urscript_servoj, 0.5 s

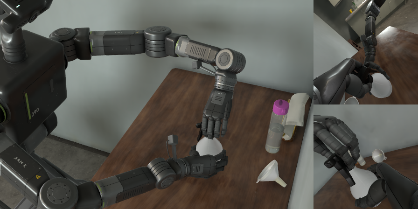R joints 79 14 -89 69 -101 7 -110, 625 146 66, -10 92 -39, 99 11 0, 79, tips 15 0 125, 21 94 126, 4 94 125, -12 92 122, -27 92 108. L joints 99 27 -78 50 117 -84 -67, 626 149 160, 0 -1 -100, 2 100 -1, 24, tips 16 -30 123, 21 -69 125, 4 -67 125, -12 -62 122, -28 -64 109. Torso joints 186. Camera 864 -711 990, -34 69 -63, 91 41 -4
servoj([1.3711, 0.2485, -1.5608, 1.1992, -1.7683, 0.1198, -1.9234]) # right
rq_move(44) # right
set_thumb([0.015, 0.000, 0.125]) # right
set_index([0.021, 0.094, 0.126]) # right
set_middle([0.004, 0.094, 0.125]) # right
set_ring([-0.012, 0.092, 0.122]) # right
set_little([-0.027, 0.092, 0.108]) # right
servoj([1.7271, 0.4674, -1.3664, 0.8785, 2.0440, -1.4679, -1.1762]) # left
rq_move(192) # left
set_thumb([0.016, -0.030, 0.123]) # left
set_index([0.021, -0.069, 0.125]) # left
set_middle([0.004, -0.067, 0.125]) # left
set_ring([-0.012, -0.062, 0.122]) # left
set_little([-0.028, -0.064, 0.109]) # left
set_torso([0.186])

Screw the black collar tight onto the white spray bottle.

servoj([1.3711, 0.2486, -1.5618, 1.1996, -1.7671, 0.1192, -1.9246]) # right
rq_move(83) # right
set_thumb([0.015, 0.033, 0.123]) # right
set_index([0.020, 0.077, 0.126]) # right
set_middle([0.005, 0.085, 0.125]) # right
set_ring([-0.013, 0.088, 0.122]) # right
servoj([1.7372, 0.3723, -1.3536, 0.7061, 2.0504, -1.6132, -1.3822]) # left
rq_move(231) # left
set_thumb([0.017, -0.064, 0.108]) # left
set_index([0.020, -0.046, 0.117]) # left
set_middle([0.005, -0.053, 0.120]) # left
